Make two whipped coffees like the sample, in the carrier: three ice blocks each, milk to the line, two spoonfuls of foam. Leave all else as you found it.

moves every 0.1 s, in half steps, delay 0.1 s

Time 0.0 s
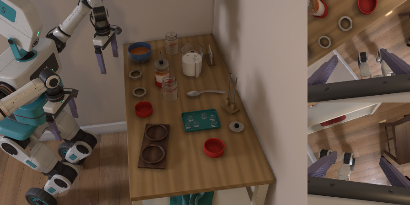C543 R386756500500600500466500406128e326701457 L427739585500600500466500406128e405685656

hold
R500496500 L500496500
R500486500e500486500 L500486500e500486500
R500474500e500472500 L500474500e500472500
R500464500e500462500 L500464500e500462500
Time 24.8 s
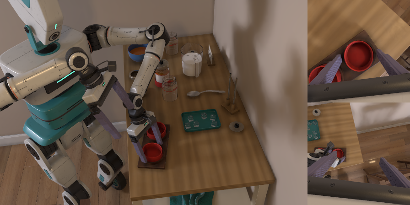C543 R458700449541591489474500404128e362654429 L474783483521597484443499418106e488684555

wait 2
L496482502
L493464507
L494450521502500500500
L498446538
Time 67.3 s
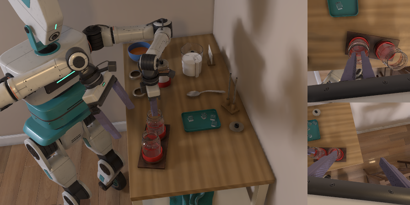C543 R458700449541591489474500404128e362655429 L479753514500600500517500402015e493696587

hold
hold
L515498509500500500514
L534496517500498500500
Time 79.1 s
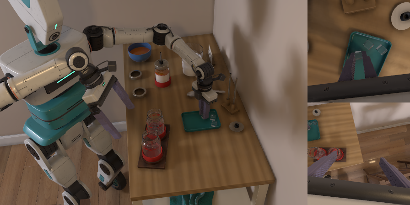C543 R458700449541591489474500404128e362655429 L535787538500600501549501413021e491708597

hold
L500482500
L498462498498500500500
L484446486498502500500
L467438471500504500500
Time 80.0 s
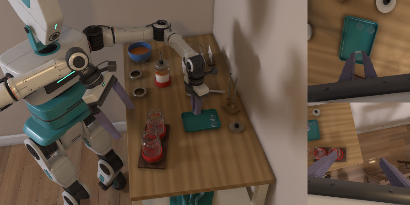C543 R458700449541591489474500404128e362655429 L523770527500600500543500410021e492703596

L429460437500512500500
L429460437500512500500e506482459
L429460437500510502500e505480451
L429460437500510502500e503484449
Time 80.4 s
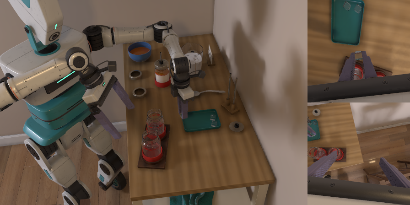C543 R458700449541591489474500404128e362655429 L508761513501600500535500406021e493700588

L431460437500512500500e502486443
L431460437498512500500e498482440
L429460437500510502500
L429460437500510502500
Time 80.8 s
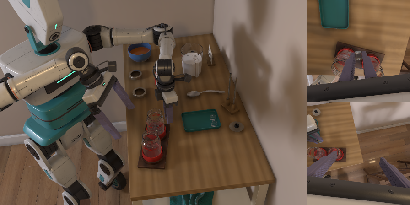C543 R458700449541591489474500404128e362655429 L492752499500600500527500404021e493696575

L431460439500512500500
L436462442498512500500
L451472457498508500500
L467482471
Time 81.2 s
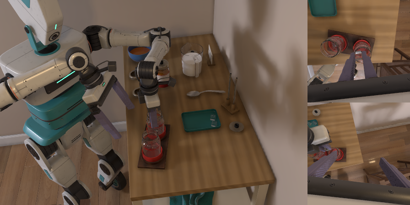C543 R458700449541591489474500404128e362655429 L477743486500600500519500402021e490692560

L484492486500502500500
hold
L500500500
hold
L500502500
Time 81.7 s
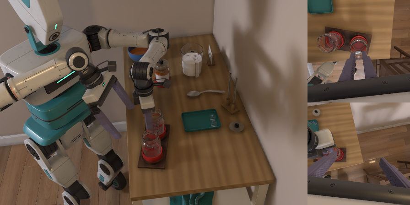C543 R458700449541591489474500404128e362655429 L474742483500600500518500402021e489690555

L500516500
L500536500500500502500
L500554500
L500566500
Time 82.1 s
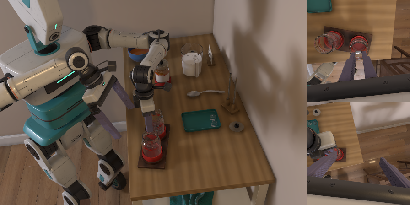C543 R458700449541591489474500404128e362655429 L474747483499600500518500402021e489692556

L500568500
L500562500
L500550500
L500538500
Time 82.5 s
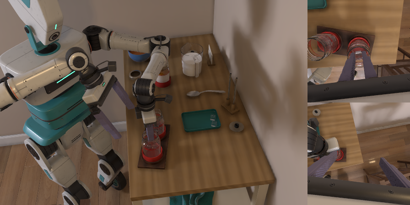C543 R458700449541591489474500404128e362655429 L474761483499600500518500402021e489700557

L500520500
L500506500
hold
hold
L500500500500500500510
L500500500500500500506
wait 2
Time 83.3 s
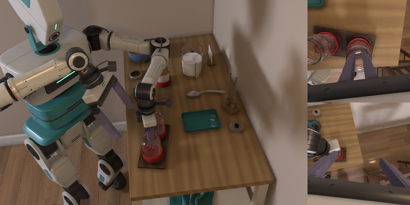C543 R458700449541591489474500404128e362655429 L474765483500600500518500402021e489702557

hold
hold
hold
hold
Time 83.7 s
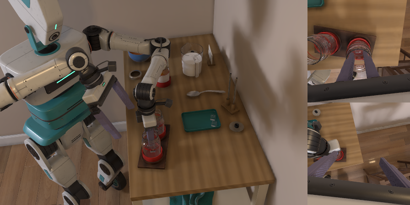C543 R458700449541591489474500404128e362655429 L474765483499600500518500402027e489702557

hold
hold
L500500500500500500488
hold
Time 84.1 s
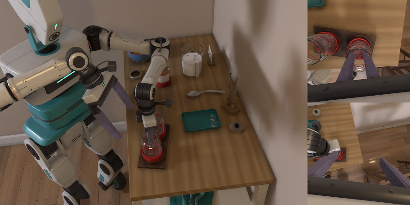C543 R458700449541591489474500404128e362655429 L474765483499600500518500402027e489702557

hold
hold
hold
hold
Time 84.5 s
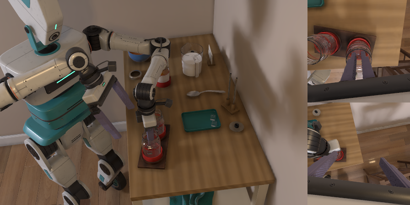C543 R458700449541591489474500404128e362655429 L474765483499600500518500402015e489702557

hold
L500496500
L500490500
L500476500
L500458500
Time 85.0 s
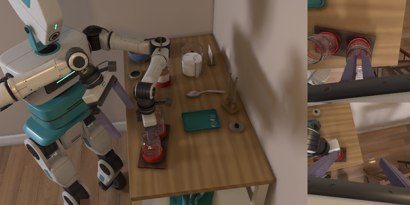C543 R458700449541591489474500404128e362655429 L474764483499600500518500402015e489702557

L500446500
L500440500
L500456500
L500480500
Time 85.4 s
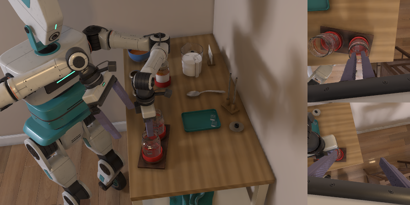C543 R458700449541591489474500404128e362655429 L474752483500600499518499402015e489696556

hold
hold
L500498500500500500514
L507490505500502500500
L517482510500504500500
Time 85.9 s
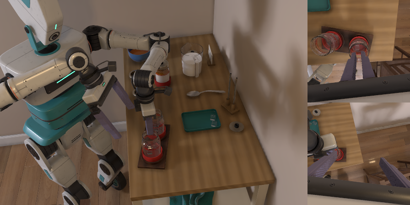C543 R458700449541591489474500404128e362655429 L474750483499600500518500402015e489695556

L530488521500506500500
L543500530500508500500
L552514539500510500500
L561522542500512500500
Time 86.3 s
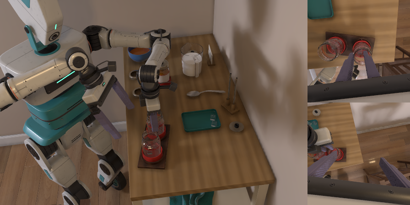C543 R458700449541591489474500404128e362655429 L481748488500600500513500401029e491694561

L569528549500516500500
L578530554502516500500
L582532558502516498500
L582532558500516498500
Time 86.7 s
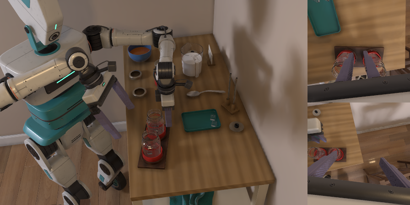C543 R458700449541590489474500404128e362655429 L496754498499600500502500400029e493697573

L580534558500518500500
L580532558500518500500
L582532556500516498500
L582532558502516498500
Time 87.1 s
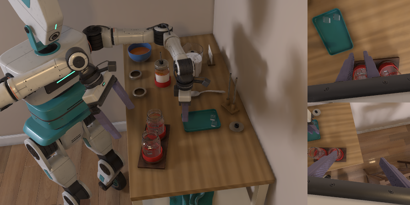C543 R458700449541591489474500404128e362655429 L514761511499600500489500401029e493700583

L580532558502518498500
L580532558500518498500
L580532556500516498500
L576530553500514498500
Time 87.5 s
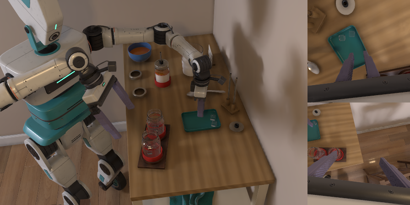C543 R458700449541591489474500404128e362655429 L532768524500600500476500403029e493703588

L558522540500512498500
L539514526500508498500
L519506510500504498500
hold
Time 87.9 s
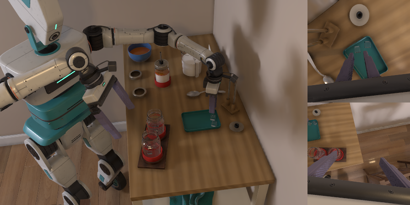C543 R458700449541591489474500404128e362655429 L545774534500600500468500405029e493704587

hold
hold
L500510500
L498524500
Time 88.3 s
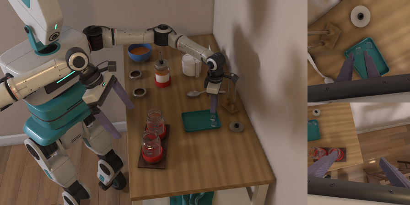C543 R458700449541591489474500404128e362655429 L546774534500600500467500406029e493704587

L498542502502498502500
L498552502
L498544500500498500500
L498530502
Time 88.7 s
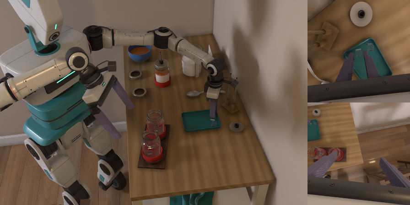C543 R458700449541591489474500404128e362655429 L545782534499600501468501405029e492707586

L500514502
hold
hold
hold
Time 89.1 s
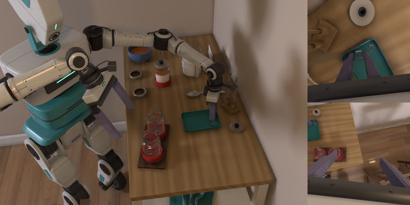C543 R458700449541591489474500404128e362655429 L545786534500600500468500405029e492709586

L500500500500500500471
hold
hold
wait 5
L500480500
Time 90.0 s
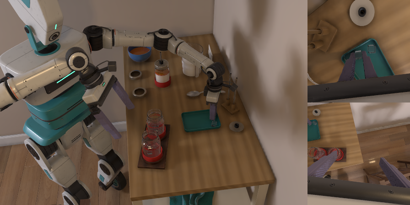C543 R458700449541591489474500404128e362655429 L545786534500600500469500405021e492709586

L496460496
L478444484500498500500e503470510
L457438468500496500500
L437442456500494500500
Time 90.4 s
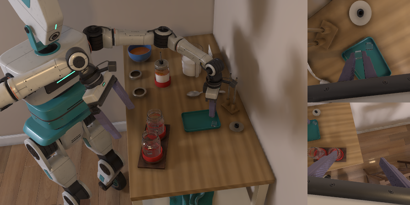C543 R458700449541591489474500404128e362655429 L543779533500600500469500405021e493705588

L426452449500494500500
L422458444500492502500
L417458440500492502500
L417460440500492502500
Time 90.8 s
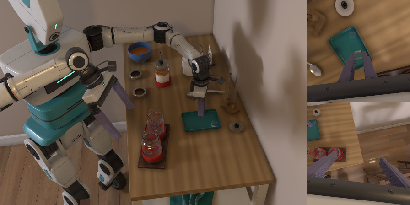C543 R458700449541591489474500404128e362655429 L528767522501600500474501403021e493701588

L417458440498492502500
L417458440498492502500
L415458440500494502500
L417458440500494502500
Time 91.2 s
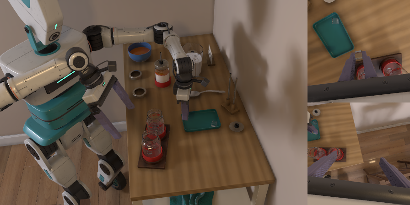C543 R458700449541591489474500404128e362655429 L510758509501600500480500402021e493699581

L417460440500492502500
L417460440500492500500
L418462442500492500500
L424468447498492500500
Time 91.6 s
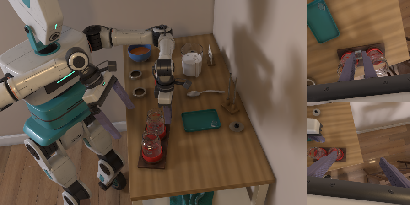C543 R458700449541591489474500404128e362655429 L491749495500600501486501401021e492695569

L435480452498494502500e487484451
L450496463500496502500e488490461
L465514473
L480540486
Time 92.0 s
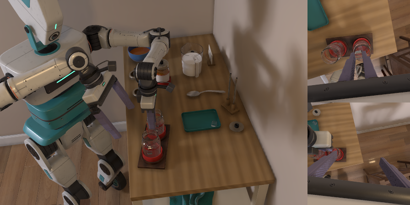C543 R458700449541591489474500404128e362655429 L477744485500600501490501400021e489691557

L494560497
L500568500498498500500
L502566500
L500556500500500500500
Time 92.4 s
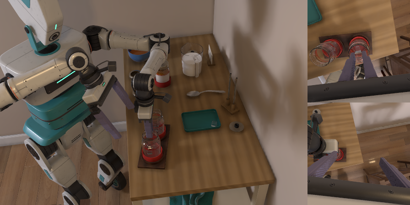C543 R458700449541591489474500404128e362655429 L474756483500600500491500400021e489697556

L500544500
L500524500
hold
hold
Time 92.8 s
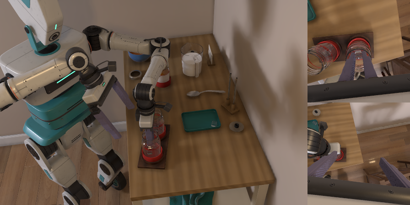C543 R458700449541591489474500404128e362655429 L474765483500600500491500400021e489702556

L500500500500500500510
L500500500500500500506
hold
hold
hold
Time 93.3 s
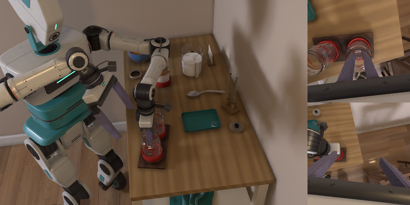C543 R458700449541591489474500404128e362655429 L474765483500600500491500400030e489702557

hold
hold
hold
L500500500500500500488
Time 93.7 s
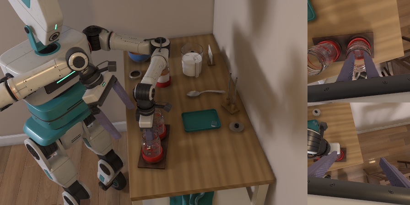C543 R458700449541591489474500404128e362655429 L474765483500600500491500400027e489702557

hold
hold
L500496500
L500490500
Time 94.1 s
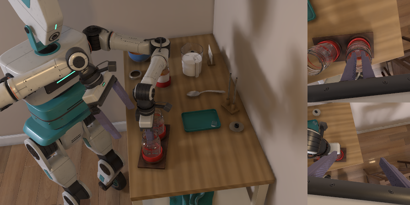C543 R458700449541591489474500404128e362655429 L474765483500600500491500400015e489702557

L500476500
L500458500
L500446500
L500440500
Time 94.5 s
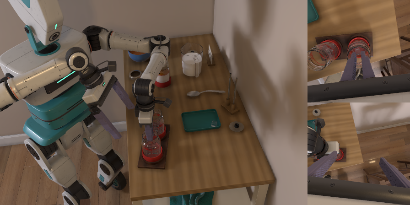C543 R458700449541591489474500404128e362655429 L474758483500600500491500400015e489699556

L500456500
L500480500
hold
hold
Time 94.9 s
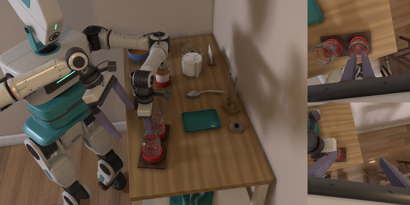C543 R458700449541591489474500404128e362655429 L474751483500600500491500400015e489695556

L500498500500500500514
L504488504
L513480507500502500500
L530486515500504500500
L545498526500506500500
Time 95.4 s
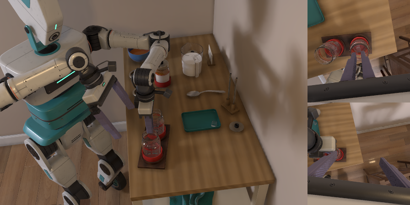C543 R458700449541591489474500404128e362655429 L475748484500600500491500400016e489694557

L553510531500506500500
L558520534500508500500
L568526539500510500500
L579530544500510500500
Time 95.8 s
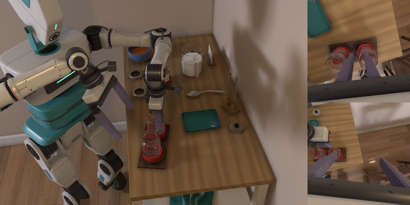C543 R458700449541591489474500404128e362655429 L487750490500600500486500401029e492695564

L583534546502510500500
L583534546502510498500
L583532546500510498500
L581532548500512500500
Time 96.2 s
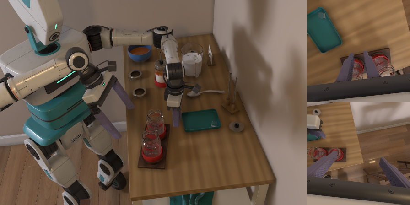C543 R458700449541591489474500404128e362655429 L505757500500600500478500403029e493698574

L583534546500512500500
L583534546500510498500
L581534546500510498500
L581534546500512498500
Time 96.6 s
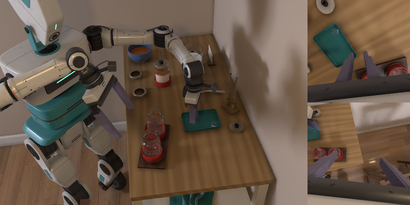C543 R458700449541591489474500404128e362655429 L523764511499600500470500405029e493701579

L581534544500512498500
L575532543500510498500
L558524532500508498500
L536514520
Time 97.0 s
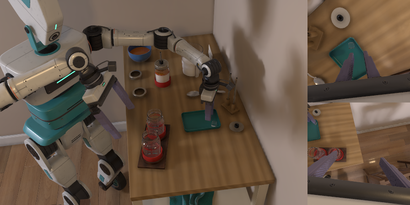C543 R458700449541591489474500404128e362655429 L540772521500600500462500408029e493703579

L517506508
hold
hold
hold
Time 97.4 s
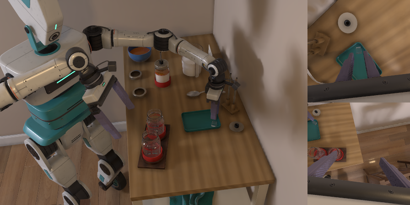C543 R458700449541591489474500404128e362655429 L545774524500600500460500408029e493704577

hold
L500510500
L500524500500502500500
L500542500
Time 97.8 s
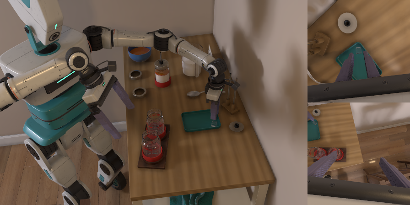C543 R458700449541591489474500404128e362655429 L545775524500600500460500408029e493704578

L502552500
L500546502
L500530502500500500500
L500514500
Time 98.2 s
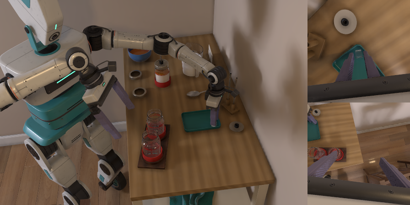C543 R458700449541591489474500404128e362655429 L545785524500600500459500409029e492709576

hold
hold
L500500500500500500471
hold
hold
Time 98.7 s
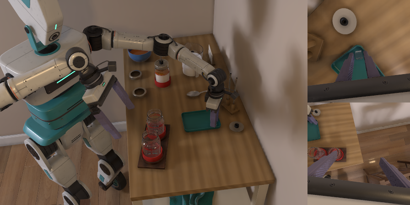C543 R458700449541591489474500404128e362655429 L545786524500600500459500409029e492709576

hold
hold
hold
L500480500
L496460498
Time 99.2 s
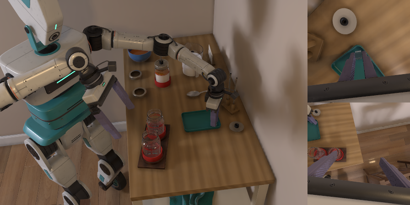C543 R458700449541591489474500404128e362655429 L545786524500600500459500409021e492709576

L478444486500496500500
L457438476500494500500
L440442466500492500500
L427452459500490502500
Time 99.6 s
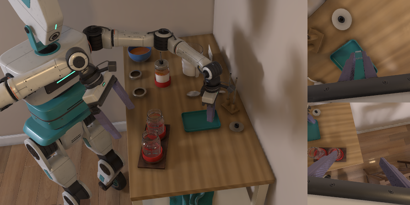C543 R458700449541591489474500404128e362655429 L539773520501600500462500407021e493705579

L419456454500490502500e502480498
L417456452500488502500e501478492
L415458452500488502500
L414458450500490502500
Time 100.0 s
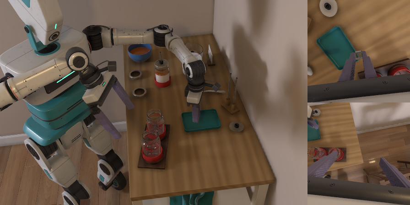C543 R458700449541591489474500404128e362654429 L521764510501600500470501405021e493700580

L414456450500490502500
L416456450500488502500
L417458452500488502500
L415458452500488502500
